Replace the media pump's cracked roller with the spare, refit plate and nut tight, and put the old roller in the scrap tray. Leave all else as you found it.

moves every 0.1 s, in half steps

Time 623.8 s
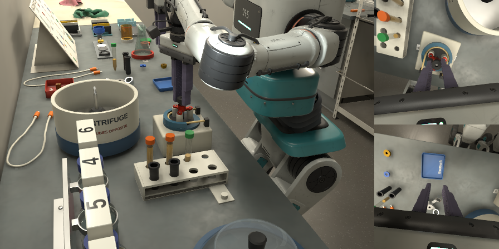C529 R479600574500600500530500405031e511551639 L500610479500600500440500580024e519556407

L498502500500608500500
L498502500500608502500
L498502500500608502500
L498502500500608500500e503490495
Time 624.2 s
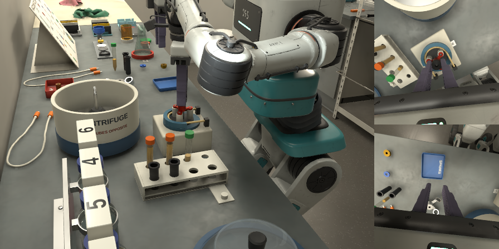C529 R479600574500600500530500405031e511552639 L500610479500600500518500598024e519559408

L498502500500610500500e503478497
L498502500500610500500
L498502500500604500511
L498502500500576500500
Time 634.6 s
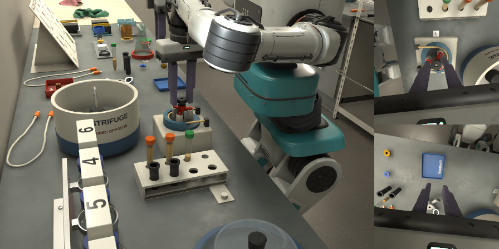C529 R479600574500600500530500405031e511551639 L499611479500600500414500449035e521548407

L500500500500392500500
L500500500500394500500
L500500500500394500500e504484499
L500498500500394500500
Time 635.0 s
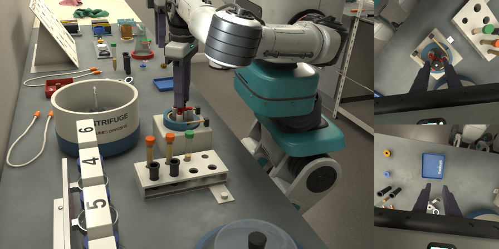C529 R479600574500600500530500405031e511551639 L499611479500600500478500402035e521545407

L500500500502394500500
L500500500502394500500e505482503
L500500500500394500500
L500500502500392500500
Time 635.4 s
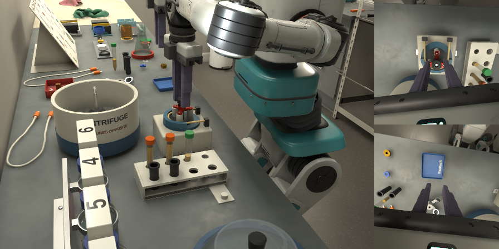C529 R479600574500600500530500405031e511551639 L499611479500600500555500416035e522541407

L500500500500392500500
L500500500500396500500
L500500500502408500500e506484501
L500500500502424500500
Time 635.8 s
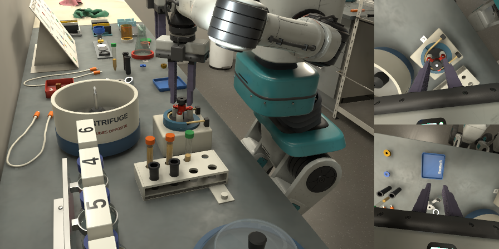C529 R479600574500600500530500405031e511551639 L499611479500600500598500478035e523538408

L500498500500456500500
L500500500
L500500500500498500500
L500500500500500500480
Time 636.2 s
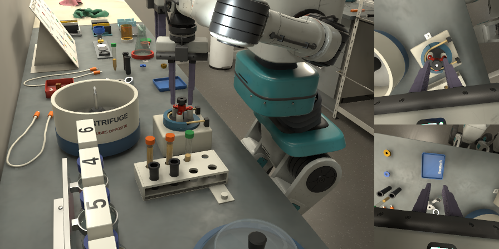C529 R479600574500600500530500405031e511551639 L499611479500600500600500498035e523537408

hold
hold
hold
hold
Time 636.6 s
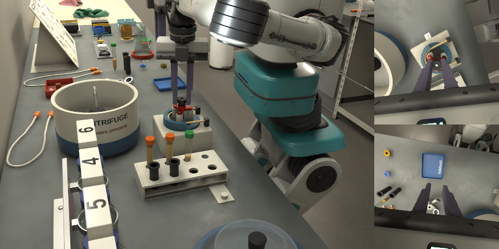C529 R479600574500600500530500405031e511551639 L499611479500600500600500498024e523537408

hold
L500500500500506500500
L500500500500534500500
L500500500500566500500
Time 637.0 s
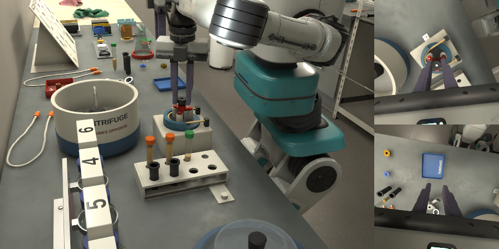C529 R479600574500600500530500405031e511551639 L500611479500600500598500480024e523538408

L500500500500590500500e497512497
L498500500500604500500
L498500500500608500500
L498500500500610500500e497514497
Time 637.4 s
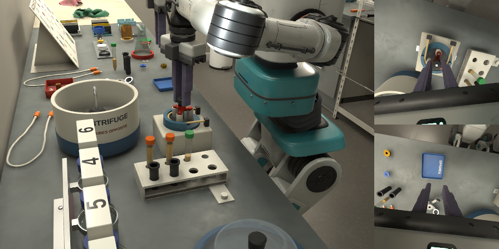C529 R479600574500600500530500405031e511551639 L500611479500600500556500417024e522541407

L498500500500610500500
L498500500500610500500
L498500500500610500500
L498500500500610500500e498512499
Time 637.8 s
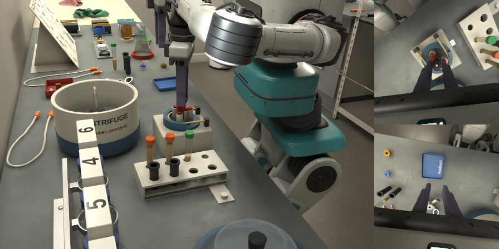C529 R479600574500600500530500405031e511551639 L500611479500600500476500403024e521545407

L498500500500608500500
L498500500500608500500
L498500500500610502500
L498500500500610502500e498510500
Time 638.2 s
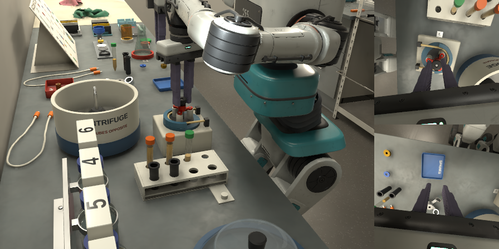C529 R479600574500600500530500405031e511551639 L500611479500600500412500452024e521548407

L498500500500610500500
L499500502500610500500
L499500502500610500500e498510499
L499500502500610500500
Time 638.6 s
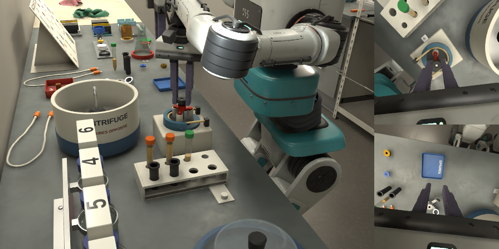C529 R479600574500600500530500405031e511551639 L499611479500600500405500532024e520551407

L500500502500608500500
L500500502500608500500
L500500502500610500500e498510500
L500500502502610500500
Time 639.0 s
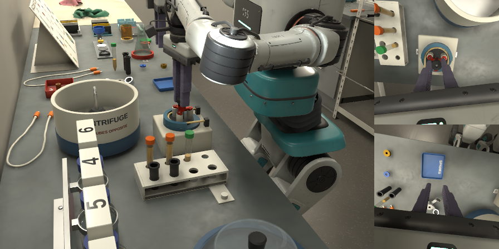C529 R479600574500600500530500405031e511551639 L499611479500600500459500591024e520553407

L500500500500610500500
L500500500500610500500e500510498
L500500500500610500500
L500500500500610500500
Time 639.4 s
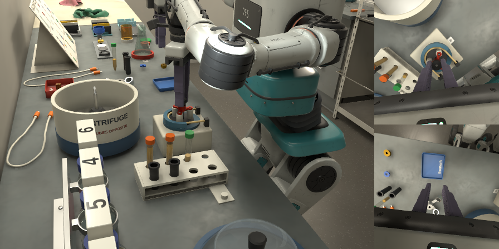C529 R479600574500600500530500405031e511551639 L499611479500600500540500592024e519556407

L500500500500610500500e500504500
L500500500500604500511
L500500500500576500500
L500500500500546500500
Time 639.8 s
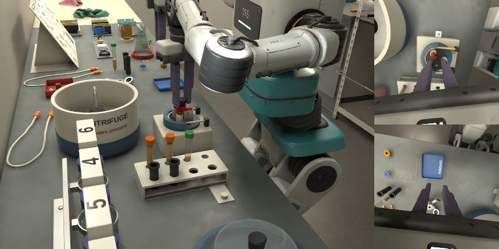C529 R479600574500600500530500405031e512551639 L499611479500600500588500548030e519557407

L500500500500522500500
hold
hold
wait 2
L500500500500468500500
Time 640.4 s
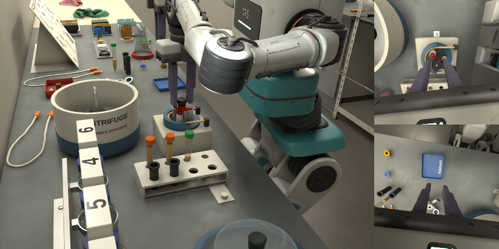C529 R479600574500600500530500405031e511551639 L499611479500600500590500543035e519558407

L500500500500434500500
L500500500500414500500
L500500500500400500500e502486500
L500500500500394500500
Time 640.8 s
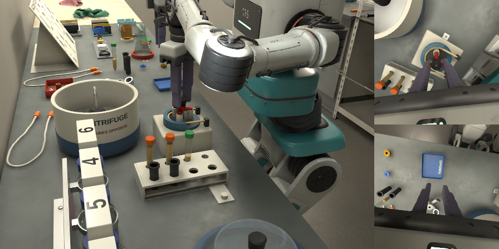C529 R479600574500600500530500405031e511551639 L499611479500600500549500587035e519556407

L500500500500394500500
L500500500500394500500
L500500500500392500500
L500500500500392500500e502486500
